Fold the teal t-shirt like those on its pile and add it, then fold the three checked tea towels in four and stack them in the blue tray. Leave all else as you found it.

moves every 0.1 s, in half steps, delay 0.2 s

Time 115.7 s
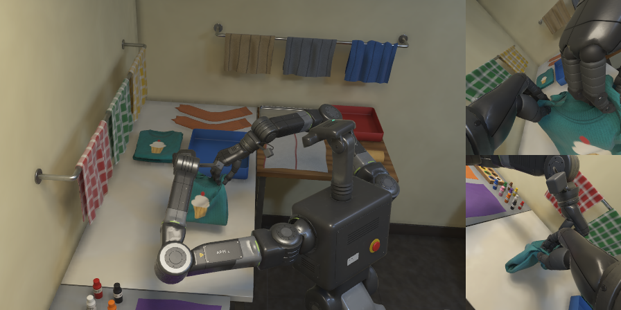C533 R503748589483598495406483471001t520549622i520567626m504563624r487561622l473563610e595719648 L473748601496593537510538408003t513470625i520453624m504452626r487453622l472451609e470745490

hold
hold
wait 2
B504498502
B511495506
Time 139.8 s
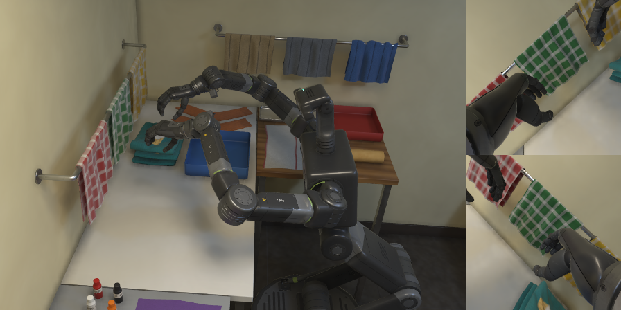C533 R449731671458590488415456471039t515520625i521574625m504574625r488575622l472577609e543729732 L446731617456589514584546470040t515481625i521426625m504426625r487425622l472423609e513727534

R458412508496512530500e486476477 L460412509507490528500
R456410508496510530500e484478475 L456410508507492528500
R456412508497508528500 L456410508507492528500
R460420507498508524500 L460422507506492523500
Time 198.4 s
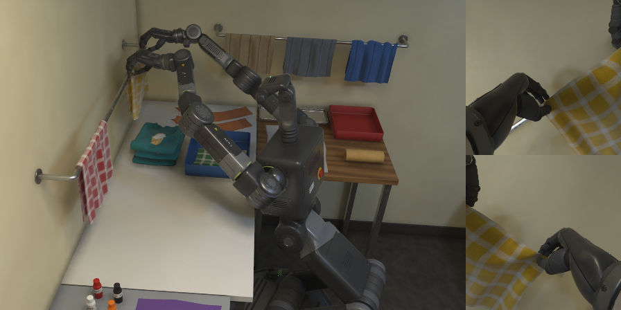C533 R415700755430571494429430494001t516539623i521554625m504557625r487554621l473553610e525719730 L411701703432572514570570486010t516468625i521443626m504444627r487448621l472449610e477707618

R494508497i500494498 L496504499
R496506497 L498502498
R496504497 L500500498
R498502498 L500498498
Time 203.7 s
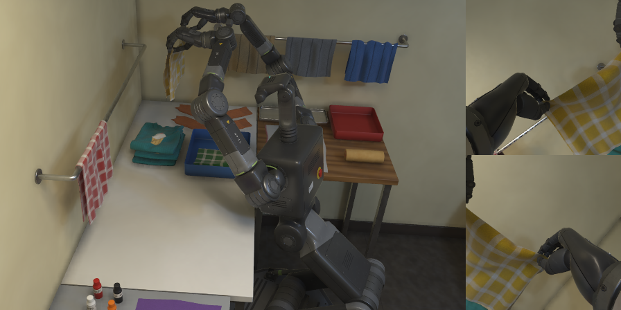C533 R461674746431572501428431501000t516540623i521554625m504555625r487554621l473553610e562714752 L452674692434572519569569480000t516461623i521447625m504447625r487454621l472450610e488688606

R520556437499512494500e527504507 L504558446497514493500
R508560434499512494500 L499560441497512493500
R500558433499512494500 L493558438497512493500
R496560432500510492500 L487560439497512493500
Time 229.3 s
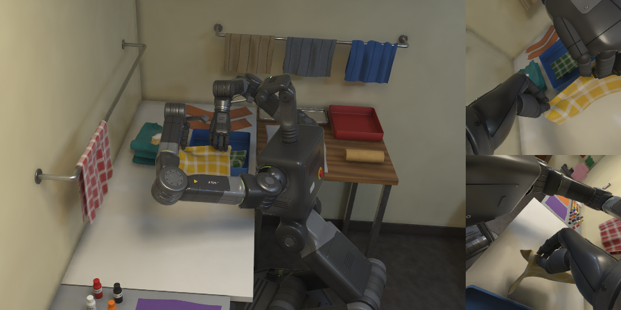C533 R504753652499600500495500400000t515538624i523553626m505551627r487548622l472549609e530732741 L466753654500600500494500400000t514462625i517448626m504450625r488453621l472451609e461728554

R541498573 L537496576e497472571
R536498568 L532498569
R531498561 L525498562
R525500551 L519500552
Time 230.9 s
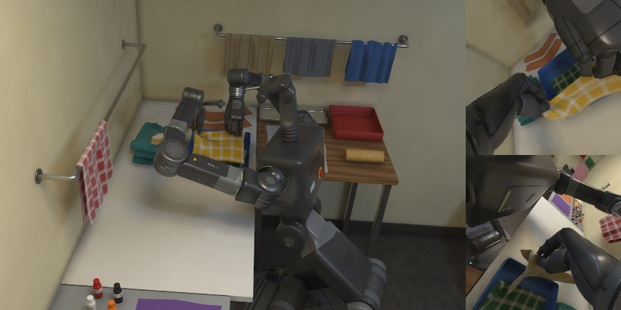C533 R516753677499600500494500400000t515538624i523553626m505551627r487548622l472549609e555739757 L478752680500600500494500400000t514462625i517448626m504450625r488453621l472451609e460721581

hold
hold
hold
hold
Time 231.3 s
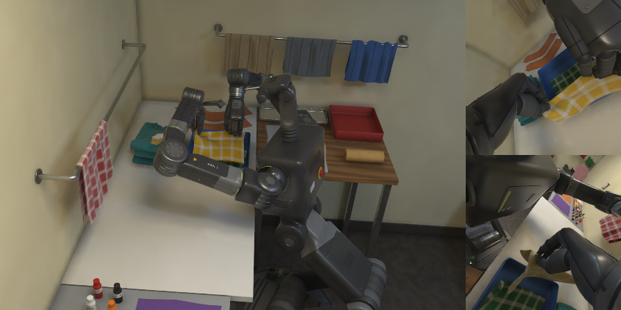C533 R516753677499600500494500400000t515538624i523553626m505551627r487548622l472549609e555739757 L478752680500600500494500400000t514462625i517448626m504450625r488453621l472451609e460721581

hold
hold
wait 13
R504498513 L497500514
R505498529 L500500531
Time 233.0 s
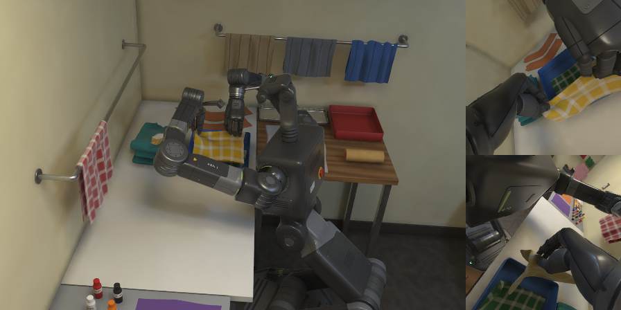C533 R516753677499600500494500400000t515538624i523553626m505551627r487548622l472549609e555739757 L478752679500600500494500400000t514462625i517448626m504450625r488453621l472451609e460721581

R505500548e538508513 L501500549
R507500558 L501498557
R508498567 L502500565e513492563
R507498569 L504500568e516492568
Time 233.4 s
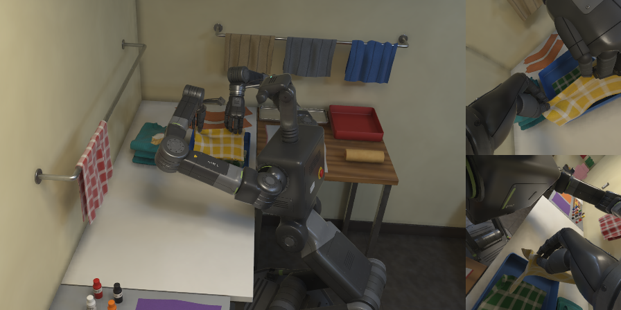C533 R517753684499600500494500400000t515538624i523553626m505551627r487548622l472549609e559741758 L479753686501600500493500400000t514462625i517448626m504450625r488453621l472451609e460721586

R507500571 L503500572e518496566
R507500571 L503498572
R507502571502500498500 L501502571
R505500570 L501500569
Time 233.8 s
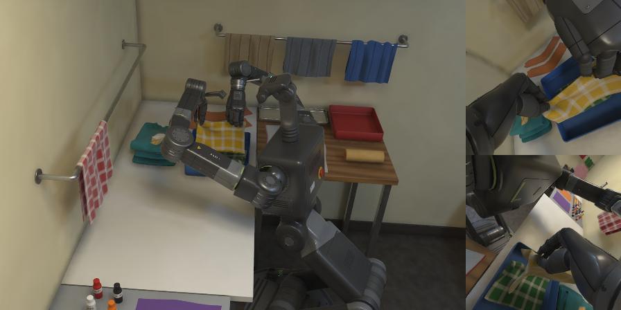C533 R518753698499600499494499400000t515538624i523553626m505551627r487548622l472549609e568743761 L480753701501600499493499400000t514462625i517448626m504450625r488453621l472451609e463719599

R505502570 L501502569
R507502571 L501502569
R507504571e536502503 L503506570
R507510571e532504502 L503510570
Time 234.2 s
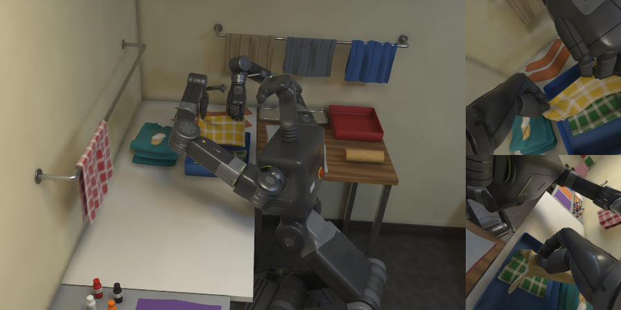C533 R518754711500600500494500400000t515538624i523553626m505551627r487548622l472549609e575746762 L480753713501600499493499400000t514462625i517448626m504450625r488453621l472451609e468721614

R506518568e528508501 L502518567
R506528564 L500528563
R504540554 L500540553
R505554540 L499554538
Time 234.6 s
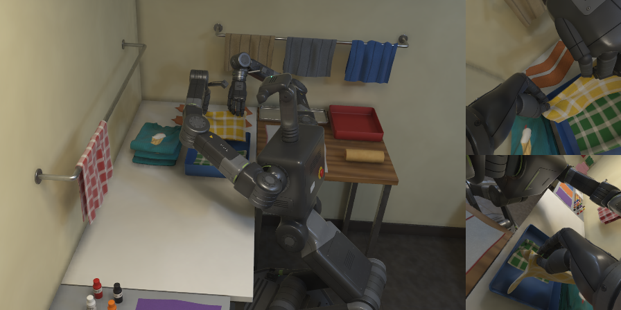C533 R520757727500600500494500400000t515538624i523553626m505551627r487548622l472549609e581747763 L482756729501600499493499400000t514462625i517448626m504450625r488453621l472451609e476723627

R504564523 L498564522
R502564509 L497566506e495530507
R500552490 L496552489
R501534476 L495534475
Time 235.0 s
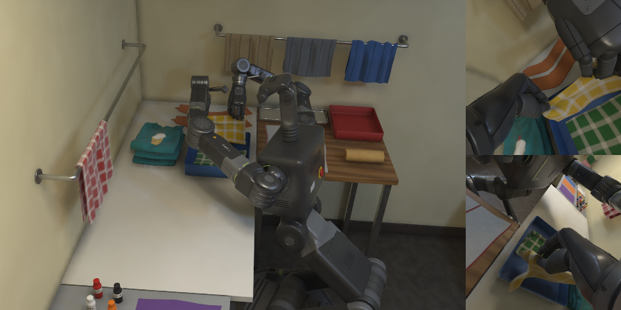C533 R520768734500600500494500400000t515538624i523553626m505551627r487548622l472549609e586750763 L482768737501600499493499400000t514462625i517448626m504450625r488453621l472451609e480730636

R500518465 L494518464
R499510461 L494510458
R500506459 L494506456
R500506459 L494506458
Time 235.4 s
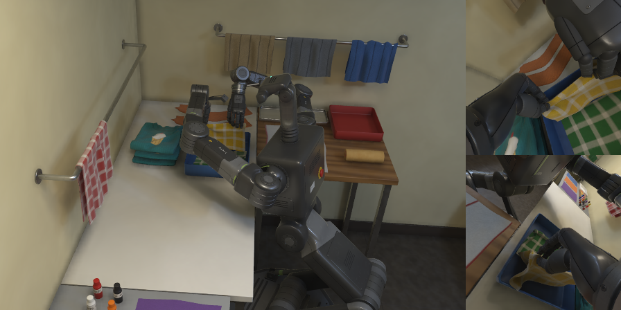C533 R520774730500600500494500400000t515538624i523553626m505551627r487548622l472549609e588752762 L482774732500600500494500400000t514462625i517448626m504450625r488453621l472451609e476732631

R500506459e500496500 L494506458
R500506459 L494504458
R500506459 L494506458
R500510459 L494512458
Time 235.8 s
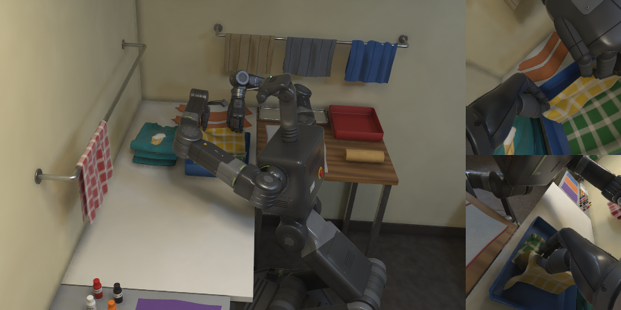C533 R519776723500600500494500400000t515538624i523553626m505551627r487548622l472549609e587753762 L481776726500600500494500400000t514462625i517448626m504450625r488453621l472451609e470732624

R499514461 L493514460e482498466
R498514465 L494514464
R501510476 L495508475
L496504487
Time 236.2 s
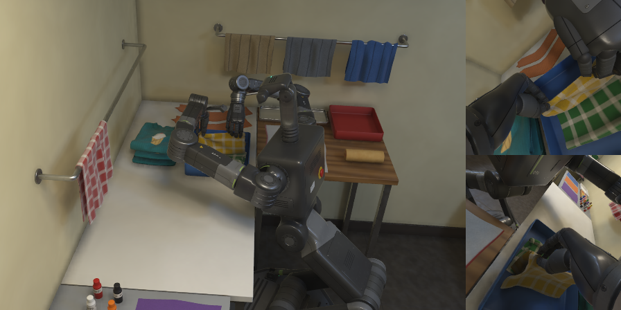C533 R519778715500600500494500400000t515538624i523553626m505551627r487548622l472549609e586753762 L481778717500600500494500400000t514462625i517448626m504450625r488453621l472451609e466732616

hold
R503500496
hold
hold
R500504490 L496504489
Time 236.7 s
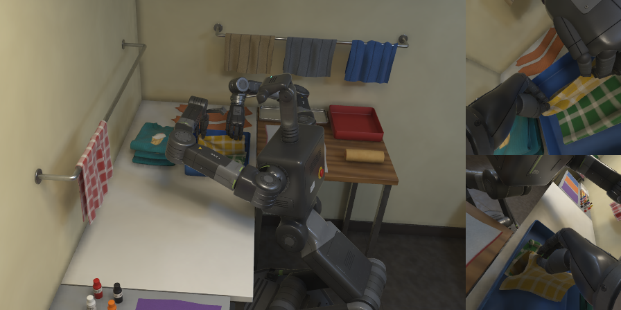C533 R519779713500600500494500400000t515538624i523553626m505551627r487548622l472549609e585753762 L481779715500600500494500400000t514462625i517448626m504450625r488453621l472451609e465731614

R500512480 L496512479
R500522469 L494522468
R499528463 L494526464
R499534461 L493534460
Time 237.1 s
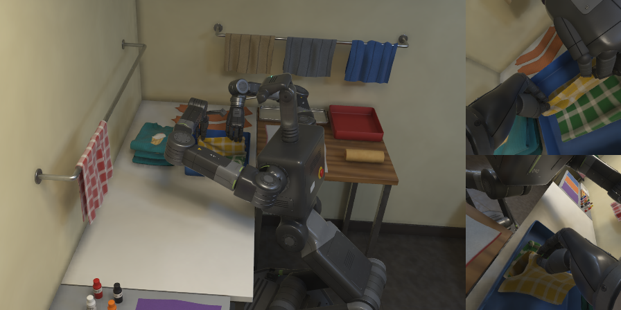C533 R519781711500600500494500400000t515538624i523553626m505551627r487548622l472549609e584754762 L481781713500600500494500400000t514462625i517448626m504450625r488453621l472451609e464732612

R500538459 L494538458
R499540461 L495542460e486512467
R501540462 L495540462
R500538465 L494538464
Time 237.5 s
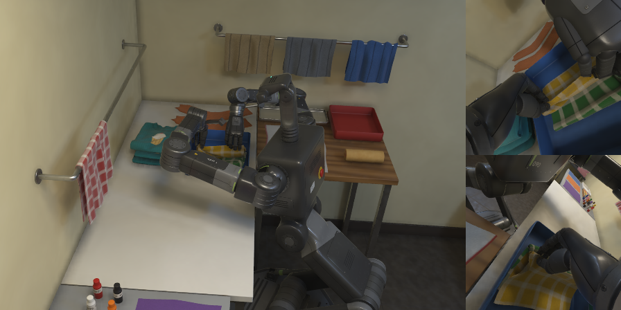C533 R518787704500600500494500400000t515538624i523553626m505551627r487548622l472549609e582756762 L480787707500600500494500400000t514462625i517448626m504450625r488453621l472451609e461735606

R500534469e494508501 L496532469
R501528474 L495528475
R502522478 L496522479
R503514486 L497514485
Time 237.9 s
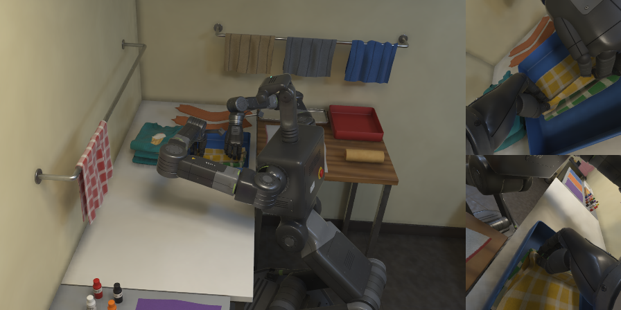C533 R518795697500600500494500400000t515538624i523553626m505551627r487548622l472549609e580759762 L480795700500600500494500400000t514462625i517448626m504450625r488453621l472451609e458737600

R501506492
hold
hold
hold
hold
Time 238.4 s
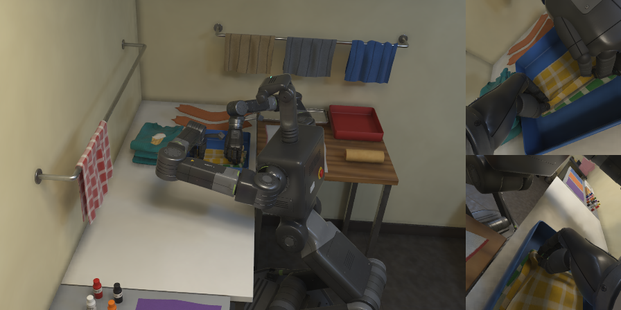C533 R518798695500600500494500400000t515538624i523553626m505551627r487548622l472549609e579760762 L480798698500600500494500400000t514462625i517448626m504450625r488453621l472451609e458739598

hold
R503502494t502522491i497487495m500491495l500501500 L497500495t503474490
R501504492t501513495i498494497m500498497r500505500l499506501 L497502493t502484494i503507497m500499499r499494501l499495501
R502504490t500499499i499506499m499509499r500510500l499514501 L496504491t501500498i503495500m500490500r500490501l499487501
R502502490t501491500i500515500m500515500r500513500l500515500 L496502489t500509499i502488500m500487500r500486500l500481501
R500500490t501488501i500513500m500513499r501509499 L500500490t500510499i501484500m500486500l501487499
R500498492t501488501i500509500r501509499l501506499 L502498490t500510500i501487498m500492500r500491499
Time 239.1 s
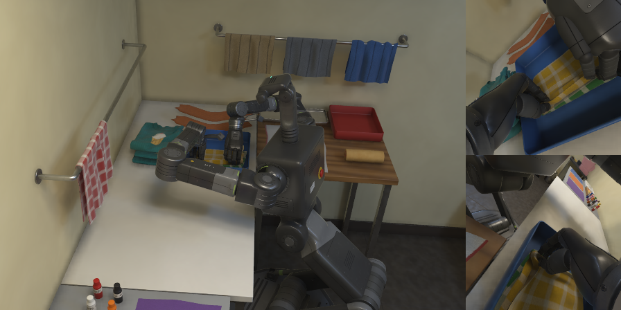C533 R518799694500600500494500400002t514539623i521556625m504556626r487555622l471558610e578760762 L479799697500600500494500400002t515463625i520448626m504445625r487446622l471443610e457739598

R500496492t500495500i500501499m500502499l500504500 L501496492t500504500i501494499r500494500l501498499
R500492492t500499500i500499500r500504500l500503500 L500490492
R500476492t500501500i500499500m500499500 L501474494i500501500
R501456494 L501456494t500499500
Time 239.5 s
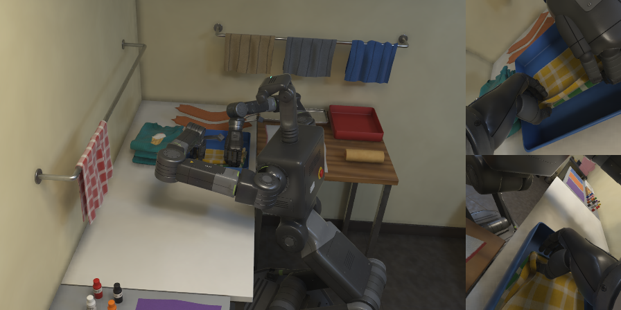C533 R518798693500600500494500400024t515527624i521566625m504566625r488565621l472567609e577760762 L479798695500600500494500400024t515473624i521434625m504434625r488435621l472433609e457739596

R501434496 L503436496e505466495
R502422500 L500422500e508458500
R503412505 L499410506e511454504
R504408511500498500500 L499406508500496500500
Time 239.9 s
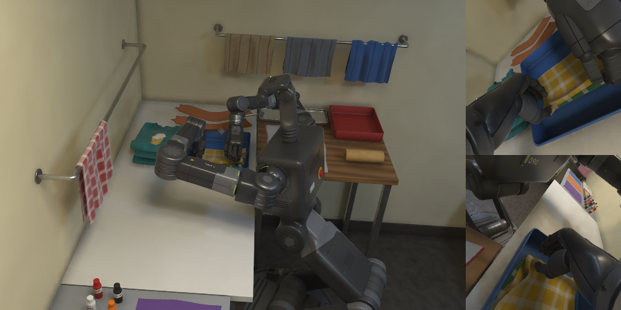C533 R518789692500600500494500400022t515528624i521565625m504565625r488566621l472568609e576758762 L479789695500600500494500400023t515472624i521434625m504434625r488434622l473432609e457735595

R504416513500490500500 L499414508500486500500
R501430514500484500500 L495430503500474500500
R499442516500480498500 L491442502502468500500
R497448518500480498500 L490446500502466500500
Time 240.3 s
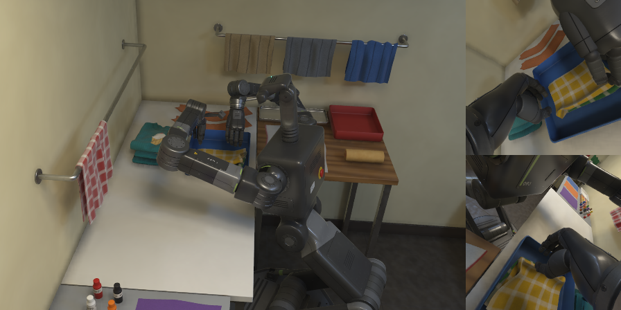C533 R518774695499600500496500400022t515528624i521565625m504565625r488566621l472568609e573752762 L478774697500600500498500400023t515472624i521434625m504434625r488434622l473432609e460726596

R496454520500480500500 L490452500500466500500
R498460524500480500500e480482496 L487460502500466500500e521456508
R497470528502478500500 L484470501500468502500
R495480528502480500500 L484478499500470502500
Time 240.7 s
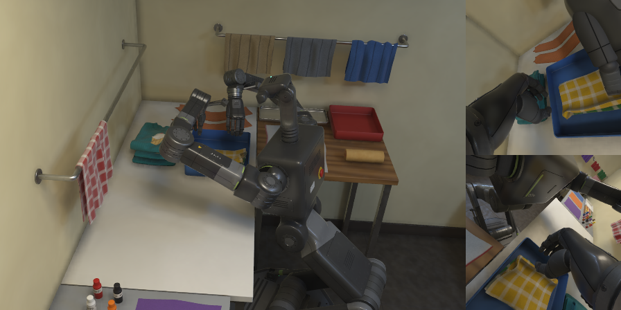C533 R517762699500600499512499401022t515528624i521565625m504565625r488566621l472568609e568749761 L476762697500600500523500403023t515472624i521434625m504434625r488434622l473432609e463717596

R495490517500486500500 L488488498500480500500
hold
hold
hold
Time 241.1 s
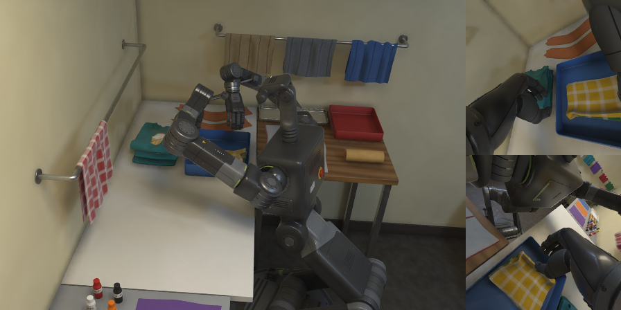C533 R516759704500600499523499403022t515528624i521565625m504565625r488566621l472568609e565747761 L473759698500600500540500408023t515472624i521434625m504434625r488434622l473432609e466712597

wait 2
L503498496
hold
L501498496
hold
L501498496
hold
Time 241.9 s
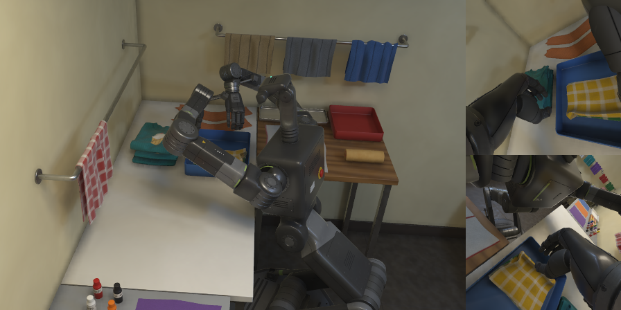C533 R516759704500600499523500403022t515528624i521565625m504565625r488566621l472568609e565747761 L473759698500600500540500408023t515472624i521434625m504434625r488434622l473432609e466712597

R498494498500502500500t500497500i500503500m500503500r500503500l500503500 L499494494502498500500t500504500i500497500m500496500r500496500l500496500
R486476499496514501500t500492500i500509500m500509500r500509500l500509500 L492478478504492503500t500509500i500491500m500491500r500491500l500491500
R470458498491526502500t500492500 L481460460507486505500
R462448499489534502500 L475448449509482508500
R460448499489536502500 L475446447511480508500
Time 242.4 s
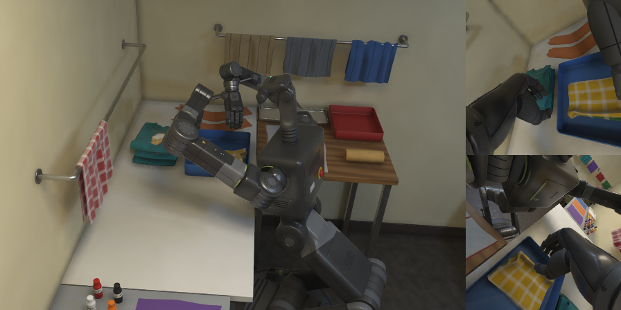C533 R515757705499600498518498402032t515523624i521570625m504571625r488571621l472573609e565747760 L472757696499600501543502410033t515477624i521429625m504429625r488428622l473426609e466711596

R461448501489536502500 L477448449511480508500e512472447
R461450501487536502500 L477450451509480506500e514474450
R462450499487536502500 L474450452509480508500
R462452497489536504500 L476452453509480508500
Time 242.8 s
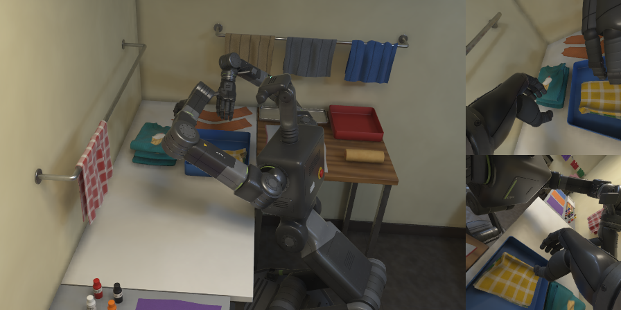C533 R507748704497600491497491400039t515520624i521574625m504574625r488575621l472577609e563744760 L467748687494600507553509416040t515480624i521425625m504425625r488425622l473423609e467706585

R464452497489534504500e502480498 L476452453509482508500
R464454497489534504500 L476454453509482506500
R464456497487534504500 L478454457509480506500
R464458495487536504500 L478456457509480508500
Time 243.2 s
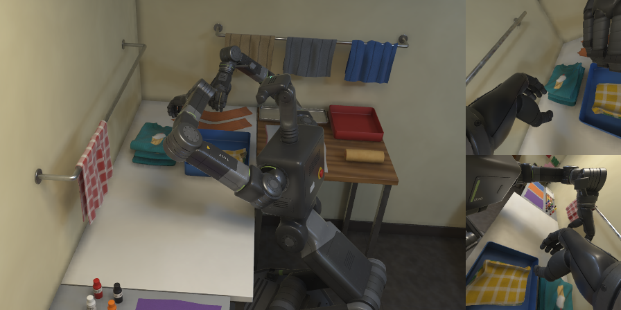C533 R498737704492598483470482406039t515520624i521574625m504574625r488575621l472577609e563741760 L461737677487598513564518425040t515481624i521425625m504425625r488425622l473423609e470702575

R466458496489536504500 L479458459509482508500
R466458496491534504500 L479460461511484508500e515488466
R467460494492534509500 L479462461510488510500
R467460492493534513500 L479462461508494512500
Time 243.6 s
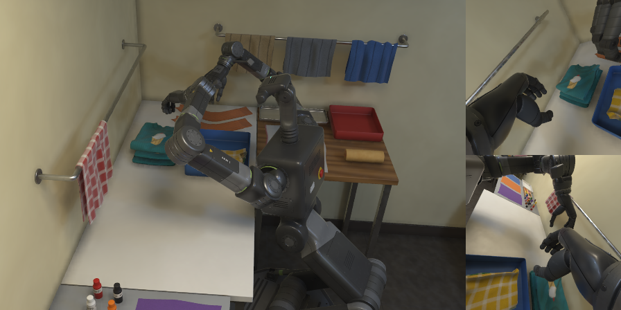C533 R491729704485596478449474418039t515520624i521574625m504574625r488575621l472577609e563737759 L456729669480596517572526436040t515481624i521425625m504425625r488425622l473423609e472700567

R469464490495534515500 L479464461508496512500
R469464490495534515500 L478462463508496512500
R470464488495534515500 L478462463508496512500
R470464486495534515500 L480464466508498512500
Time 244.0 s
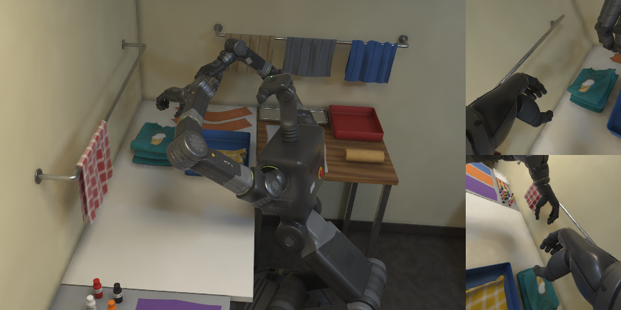C533 R483721703472594479434465434039t515520624i521574625m504574625r488575621l472577609e563734759 L451721662472593522573536442040t515481624i521425625m504425625r488425622l473423609e474700560

R470464484495534515500e505474495 L480464466508496512500
R469466482495534515500 L480466466508496512500
R469466480495532515500 L480466466508496512500
R469466480495532515500 L480468466510498512500
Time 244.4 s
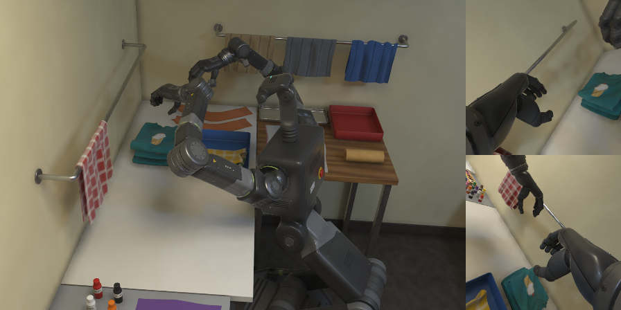C533 R476715701459590484424456453039t515520624i521574625m504574625r488575621l472577609e564730758 L447714656464590526571545446040t515481624i521425625m504425625r488425622l473423609e476701553

R469468480495534515500 L480468468510496512500e510508469
R472468478495534515500 L482468468508496512500
R472470476495534515500 L483468470508496512500
R472468476495534515500 L481470470508496512500
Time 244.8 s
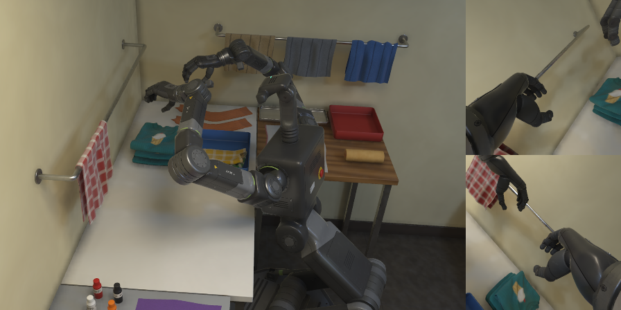C533 R470709698448585490420448470039t515520624i521574625m504574625r488575621l472577609e562724755 L442709650457585530569552450040t515481624i521425625m504425625r488425622l473423609e477704547

R470472476495534515500 L481472472510496512500
R470472474495534515500e468456465 L481472472510496512500
R470474474495534513500 L482474474508498512500
R472474474497534514500 L484474477508496512500
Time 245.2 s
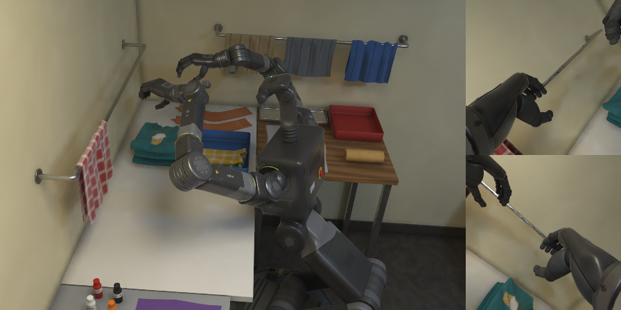C533 R463703694439579501421439491039t515520624i521574625m504574625r488575621l472577609e556717751 L438703645450579534565561455040t515481624i521425625m504425625r488425622l473423609e478706542

R476476475497530514500 L486476479508496512500
R480480478495526513500 L487480483506498509500
R483484485496522509500 L490484486505498507500
R486486487499518508500 L494486491505498507500
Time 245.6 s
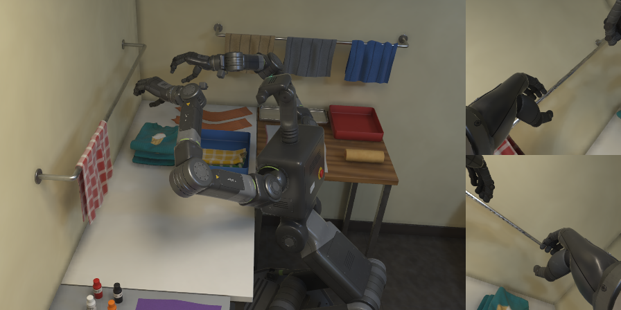C533 R457698689433573513427432509039t515520624i521574625m504574625r488575621l472577609e548708742 L434698640443573537561568460040t515481624i521425625m504425625r488425622l473423609e479708538

R493492493 L499490494
R500496498500504502500 L500494498
hold
hold
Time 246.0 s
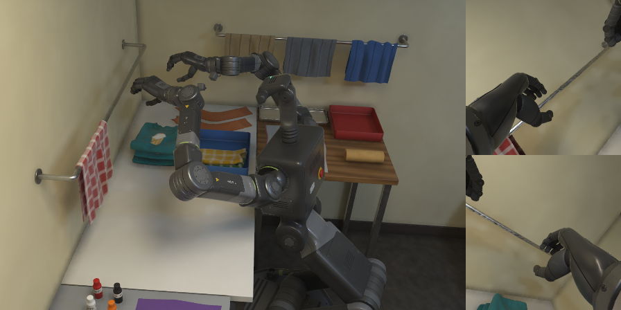C533 R453695686431570521433428519039t515520624i521574625m504574625r488575621l472577609e543705736 L432695637439569539559572463040t515481624i521425625m504425625r488425622l473423609e479710537

hold
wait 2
R504498501 L506498503
hold
hold
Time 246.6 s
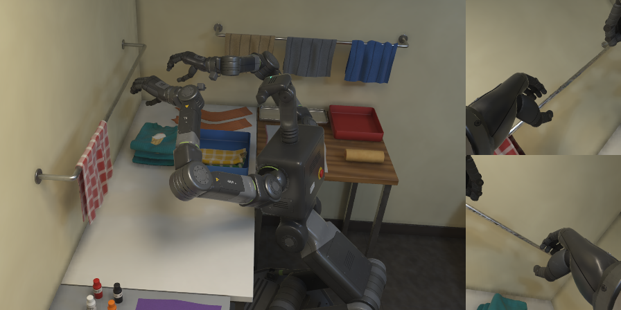C533 R454695687431570521433428520039t515520624i521574625m504574625r488575621l472577609e543705736 L432695638439569539559572463040t515481624i521425625m504425625r488425622l473423609e479710537

hold
hold
B495505507
B485514520
B473523536
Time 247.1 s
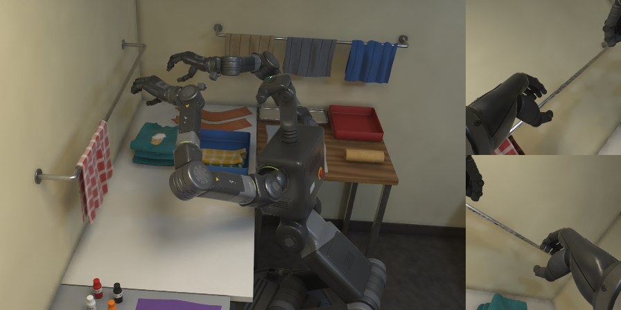C533 R454695687431570520433428520039t515520624i521574625m504574625r488575621l472577609e543705736 L432695638439569539559572463040t515481624i521425625m504425625r488425622l473423609e479710537

R510492481 B464531548
B457537557
B453541562
B451541564
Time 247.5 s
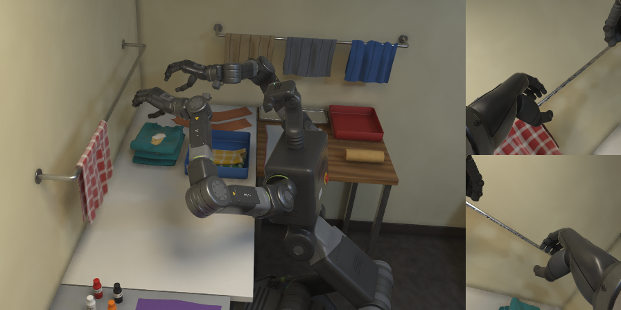C533 R455695660429570513431428512039t515520624i521574625m504574625r488575621l472577609e539704722 L438695609435569532562572469040t515481624i521425625m504425625r488425622l473423609e493710517

L499500508 B453539562
B459534555
B466529545
B476521532
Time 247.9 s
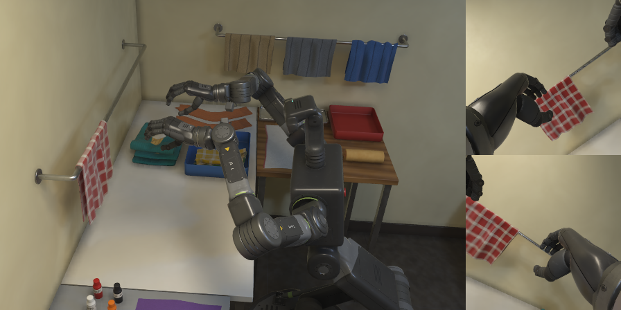C533 R460695619428570502430428501039t515520624i521574625m504574625r488575621l472577609e534705692 L452695566431569521566572480040t515481624i521425625m504425625r488425622l473423609e524710482

B487512517
hold
hold
hold
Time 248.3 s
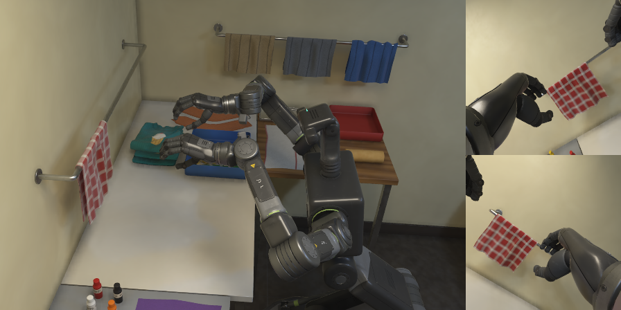C533 R469695595428569495431428494039t515520624i521574625m504574625r488575621l472577609e533705675 L466695542429569514568572487040t515481624i521425625m504425625r488425622l473423609e544709466

hold
hold
hold
hold
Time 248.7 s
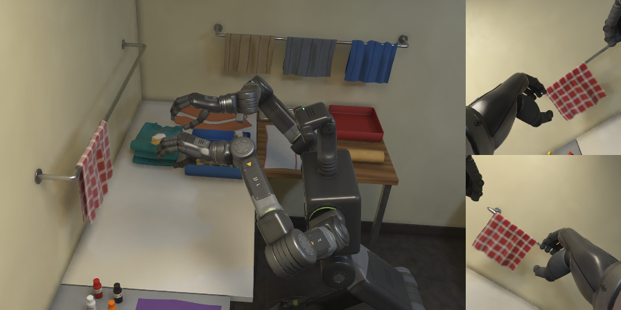C533 R467696597429570495430428494039t515520624i521574625m504574625r488575621l472577609e533705675 L463696543430570514568572486040t515481624i521425625m504425625r488425622l473423609e544710465

hold
hold
hold
R484494501 L484494501
